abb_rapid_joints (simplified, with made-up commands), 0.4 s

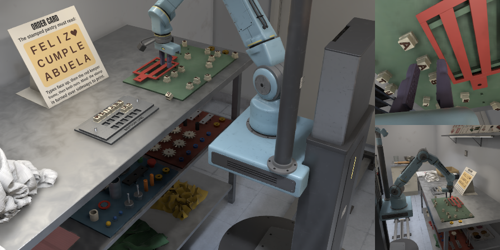R joints 18 35 13 105 -23 49 88, 556 -79 919, 0 1 -100, 98 -21 0, 27. Torso joints 502. Base. Camera -457 1304 1739, 46 -70 -55, -84 -54 -1
MoveAbsJ [18.3,34.6,12.6,104.6,-22.5,48.7,88.5], v10, fine, tool0;
g_MoveTo 27.0;
Set_torso [502.1];
Set_base [0.0,0.0,0.0];

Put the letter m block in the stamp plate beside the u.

MoveAbsJ [29.1,39.2,12.5,95.1,-24.2,54.4,79.3], v300, fine, tool0;
Set_base [0.0,0.1,0.0];
